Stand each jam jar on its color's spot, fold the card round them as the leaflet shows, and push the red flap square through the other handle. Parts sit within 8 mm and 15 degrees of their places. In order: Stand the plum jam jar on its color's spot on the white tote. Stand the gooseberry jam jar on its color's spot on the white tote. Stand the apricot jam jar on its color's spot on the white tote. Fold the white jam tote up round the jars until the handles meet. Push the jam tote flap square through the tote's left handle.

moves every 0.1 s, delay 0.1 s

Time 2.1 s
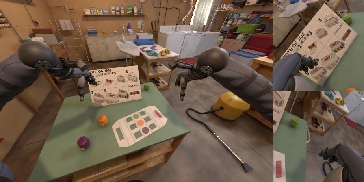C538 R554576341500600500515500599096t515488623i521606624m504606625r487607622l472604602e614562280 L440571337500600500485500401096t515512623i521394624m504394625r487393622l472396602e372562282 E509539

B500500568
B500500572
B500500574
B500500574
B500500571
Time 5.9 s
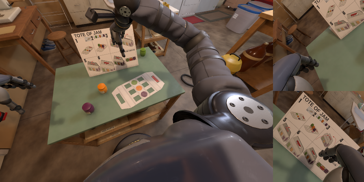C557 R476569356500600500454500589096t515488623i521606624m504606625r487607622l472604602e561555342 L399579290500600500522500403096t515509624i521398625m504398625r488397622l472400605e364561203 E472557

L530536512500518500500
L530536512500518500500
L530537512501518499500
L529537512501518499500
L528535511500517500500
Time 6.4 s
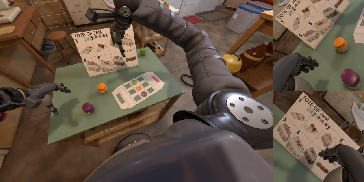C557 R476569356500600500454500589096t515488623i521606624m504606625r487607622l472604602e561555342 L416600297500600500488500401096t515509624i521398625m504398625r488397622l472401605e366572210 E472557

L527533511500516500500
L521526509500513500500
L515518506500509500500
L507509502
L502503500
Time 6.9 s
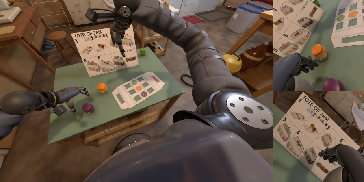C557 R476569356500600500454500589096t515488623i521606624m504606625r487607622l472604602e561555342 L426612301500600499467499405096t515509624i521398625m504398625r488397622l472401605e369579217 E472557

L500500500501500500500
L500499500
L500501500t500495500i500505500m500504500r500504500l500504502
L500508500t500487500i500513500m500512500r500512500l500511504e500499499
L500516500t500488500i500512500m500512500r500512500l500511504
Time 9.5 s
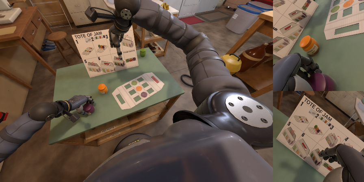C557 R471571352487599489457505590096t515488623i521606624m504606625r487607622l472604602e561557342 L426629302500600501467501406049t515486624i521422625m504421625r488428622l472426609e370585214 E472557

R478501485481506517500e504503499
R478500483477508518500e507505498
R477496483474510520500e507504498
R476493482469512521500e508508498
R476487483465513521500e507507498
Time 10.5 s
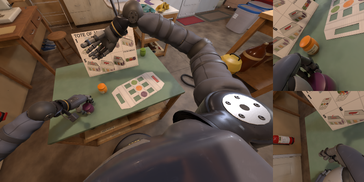C557 R446553336418503444467578553096t515488623i521606624m504606625r487607622l472604602e568563340 L426629302500600501467501406049t515485624i521422625m504421625r488428622l472426609e370585214 E472557

R495468526442518519500e511508496
R501471535440518519500e509506496
R507477544438517519500e511508495
R512485551437516519500
R516493556437515520500
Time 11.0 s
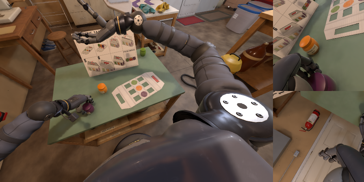C557 R446535357420441513440575470096t515488623i521606624m504606625r487607622l472604602e573566338 L426629302500600501467501406049t515485624i521422625m504421625r488428622l472426609e370585214 E472557

R522502559437515522500
R527512560439515523500
R530520558442515524500 Lt500479496m501507500
R532528554445515525500e508506495
R534533549449516526500e507504496
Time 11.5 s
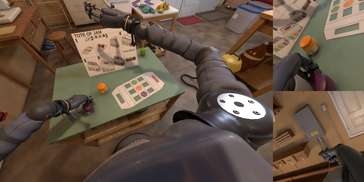C557 R462541391456477587413485452096t515488623i521606624m504606625r487607622l472604602e578569335 L426629302500600501467501406049t515485624i521422625m504421625r488428622l472426609e370585214 E472557

R536537542453517527500e509504495
R537540536457518526500e507503496
R536541530461519524500e506504496
R534541524465519523500e505503497
R532539518470518521500e505502497
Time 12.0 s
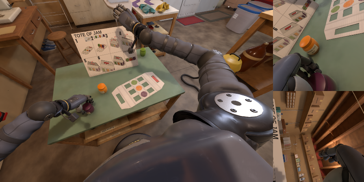C557 R483565412482541589432429519096t515488623i521606624m504606625r487607622l472604602e582571333 L426629302500600501467501405049t515485624i521422625m504421625r488428622l472426609e370585214 E472557

R530536513474517519500e505502497
R527531509478517517500e503501498
R523528506482516514500e503501498
R519524504486513511500e503501498
R516519503489510508500e501501499
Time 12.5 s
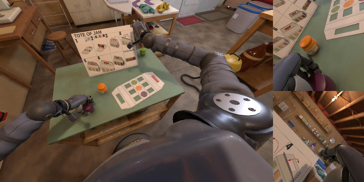C557 R498584416488572569471431566096t515488623i521606624m504606625r487607622l472604602e585572331 L426629302500600501467501405049t515485624i521422625m504421625r488428622l472426609e370585214 E472557

R511513502492508506500e501501499
R506507501495505503500
R502504500498502501500
hold
hold
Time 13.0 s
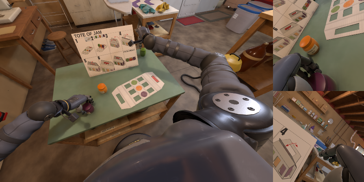C557 R503589416488577562484437576096t515488623i521606624m504606625r487607622l472604602e585572331 L426629302500600501467501405049t515485624i521422625m504421625r488428622l472426609e370585214 E472557

R499500501
hold
hold
R498501501
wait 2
R500501503499500500500 L499503499
R504507511496502500500 L500493499
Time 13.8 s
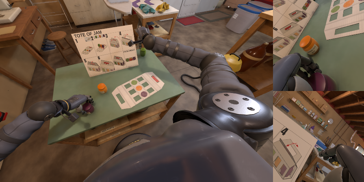C557 R503589417488578562483437576096t515488623i521606624m504606625r487607622l472604602e585572331 L426629302500600501467501405049t515485624i521422625m504421625r488428622l472426609e370585214 E472557

R507513520493503499500 L503482501499501499500
R511519530490504499500 L514473506500502500500t501481496i500513498m500510498r500502500l500502500
R515524537487505499500 L528472510500504500500
R517527540486505498500 L540481514500506500500
R517526539486505498500 L547492517500507500500
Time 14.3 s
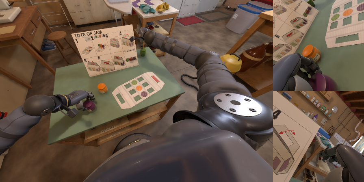C557 R509599431494588547488452587096t515488623i521606624m504606625r487607622l472604602e576572335 L435618304500600500463500407043t515482624i521425625m504422626r488429622l472427609e373586226 E472557

R513521531489504499500 L549498517500507500500
R509514522493503499500 L549499517500507500500
R505507511 L550499516500507500500
L550499516500506500500e529505543
R500500499500500500500e501496501 L550499516500506500500
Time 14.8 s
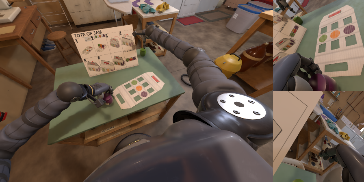C557 R514608443498594534492466594096t515488623i521606624m504606625r487607622l472604602e566571338 L462618313500600499451499413043t515482624i521425625m504423626r488429622l472428609e388591251 E472557

L549499516501507499500
L549499516501507499500t501480496r500502500l500501500
L549499517500507500500
L549499517500507500500
L549499517501507499500t502480496r500503499
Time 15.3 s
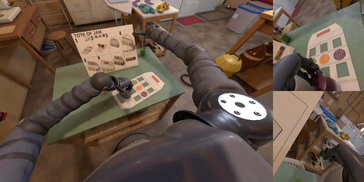C557 R514608443497594534492466594096t515488623i521606624m504606625r487607622l472604602e566570339 L489618323500600499440499420043t515482624i521425625m504423626r487429622l472428609e408592270 E472557

L549499516501507499500e538492525
L546501515500506500500e532480525
L533511511500504500500e519478519
L518521506501502499500e506484510
L505523502501501499500e499491504
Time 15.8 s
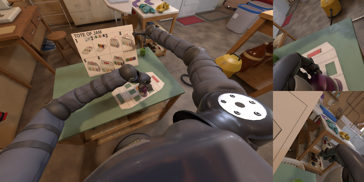C557 R514608443497594534492466594096t515488623i521606624m504606625r487607622l472604602e566570339 L512621330500600499432499427043t516482624i521425625m504423626r487431621l472428609e422583281 E472557

L500519500e497497500
L499514499
L499510499
L498511500
hold
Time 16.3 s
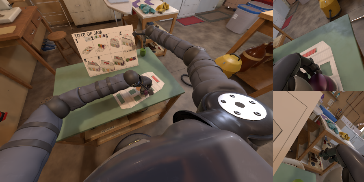C557 R514608443498594534492466594096t515488623i521606624m504606625r487607622l472604602e566570339 L513627331501600501431501427044t516483624i521425625m504423625r487432621l472428609e422583282 E472557

hold
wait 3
R501502502
R502502502
hold
hold
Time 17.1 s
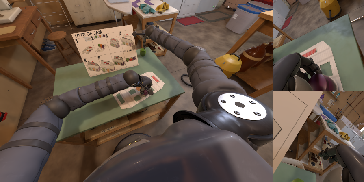C557 R515608443497594534492466594096t515488623i521606624m504606625r487607622l472604602e566570339 L513627331501600500431501427044t516483624i521425625m504423625r487432621l472428609e422583282 E472557

hold
R498510501t500508501i500492501m500492500r500492500l500494503 L498511500t500489499i500506500m500504500
R497519500t500512501i500488501m500488500r500488500l500491505 Lt500501500i500501500m500501500r500501500
R497524500t500513501i500487500m500488500r500488500 Lt500501500i500498500m500498500r500498500l500498500
R498525500500500501500t500512500i500489500m500488500r500488500l501494503 L498509499t500502500i500497500m500497500r500496500l500497500
R499524500t500512500i500488500m500488500r500488500l501491503 L498495499t500501500i500497500m500497500r500495500l500495500
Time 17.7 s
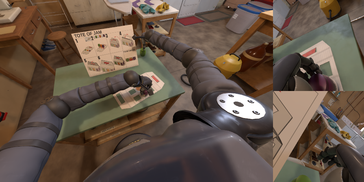C557 R513616443497594534492466594076t515501624i521591625m504594625r488594622l472596607e564574338 L513628331501600500431501427051t516488624i521423625m504421625r487430621l472427609e422583281 E472557

R500522500t500512500i500487500m500488500r500488500l501489502 L498481499t500505500i500493500m500493500r500491501l500488500
R500521500t500512500i500488500m500488500r500488500l500487501 L497468500t499514500i500484500m500485500r500478500l501483499e496479507
R499521499t500510500i500495500m500490500r500494500 L493464501500501500500t499520500i500479500m500479500r500473500l501481496e490468508
R500520499t500502500i500496500m500495500r500495500l499497499 L477473502501504499500m500485500l500487496e476474499
R501521499m500499500r500494500l500494500 L460485503501506497500i500493500r500490500l499491496
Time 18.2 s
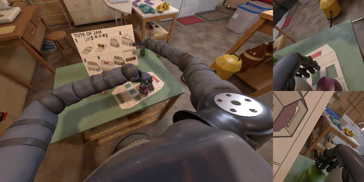C557 R513626443496594535492465593046t515516624i521577625m504578626r488577622l473579609e562578338 L511615331501600500430501428089t515505625i521401626m503401626r487403622l473405607e416572284 E472557

R501522501t501504499i500493499m500497499 L450495506501507497500
Rt500506499i500493499 L447500508501508497500
R501518500 L448501508501509497500
Rt500508499 L448499506501509497500e467509472
Rt500511499 L447499504502509497500e472508473
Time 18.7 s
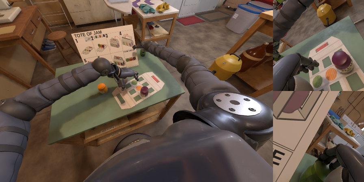C557 R513630443496594535492465593051t516513624i521579625m504580625r487572622l473573610e561580337 L483612333507600503421507440096t515509624i521398625m503398625r487397622l472399604e395574270 E472557

L447500505502509497500
Rt500513499i499490499m500494499r500498499 L447500506502508497500
L448500505502508497500
Rt500515499i499489499m501493499 L449500505501509498500
Rt500516498 L452500505501508498500
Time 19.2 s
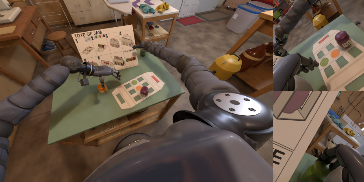C557 R513630443496594534492465593051t516514624i521579625m503581625r487572621l473573610e561580337 L454612336514599506413515454096t515509624i521398626m503398625r487397622l472399604e384577258 E472557

L462500504501506498500
Rt500518497i500487498m500492498 L474500503501505499500
Rt500519497 L486500502
Rt500520497i499486498m500491498
hold
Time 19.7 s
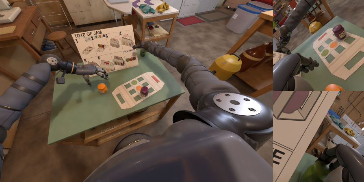C557 R513630443496594534492466594050t516514624i522579625m504580625r487572621l473573610e561580337 L439611338517598506409518462096t515509624i521398626m503398625r487397622l472399604e382578255 E472557

hold
hold
hold
L501501502
hold
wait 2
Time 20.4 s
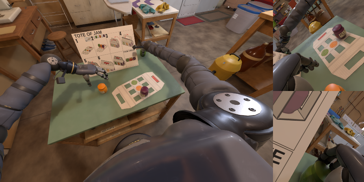C557 R513630443496594534492466594050t516514624i521579625m503580625r487572621l473573610e561580337 L439612338516598506409517462096t515509624i521398626m503398625r487397622l472399604e382578255 E472557

R501494499 L499510502t500491500i500506500m501508500r500507500l501506503
R501482497 L499520503501499500500t500487500i500510500m501511500r500511500l501509504
R497472487500502500500t499521497 L500525502t500489500i500510500m500511500r500511500l501510504e502508498
R493469473500504500500 L500524499t500489500i500509500m500512500r500511500l500510503
R491479461500505500500 L500524498t500487500i500510500m500512500r500511500l500512501
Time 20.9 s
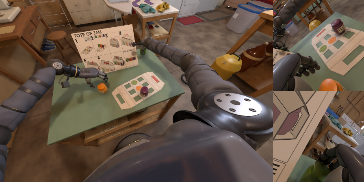C557 R512621436498594534495466594050t514513624i521578625m503579625r487571621l473573610e568577336 L439621338516598507409518461068t515494625i521411626m504411626r487411622l473410609e383581254 E472557

R490491454500506500500e520500494 L500524499t500488500i500509500m500512500r500511500l500513500
R488498452500507500500e515502494 L500522500t500490500i500510500m500511500r500512500l500509500
R488498451500507500500e510504495 L500518500t500503500i500510500m500505500r500505500
R488499450499507499500e505506496 L500512500t501501500i500500499m500501500r500505500
R488499450499507499500t502522496i500489499m501493499e501505498 Lt501491499i499503499m500503499
